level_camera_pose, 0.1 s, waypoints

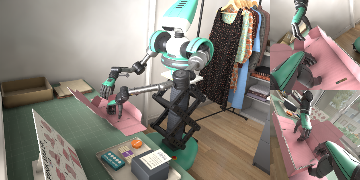R -167 615 1308, -10 96 -28, -34 -29 -89, 51, tips 15 13 124, 21 79 125, 4 79 125, -13 80 122, -27 82 109. L -98 663 1148, -2 100 0, 59 1 -81, 48, tips 15 -15 124, 21 -77 125, 4 -80 125, -13 -80 122, -27 -82 109. Base. Camera 1440, 1 39 92, 100 -3 0
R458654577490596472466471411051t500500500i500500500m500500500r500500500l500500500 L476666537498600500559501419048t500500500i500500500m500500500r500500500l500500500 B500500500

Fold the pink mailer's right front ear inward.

R467653569486597478450474417049t500502500 L476670537499600500559501419033t501492500i500497500
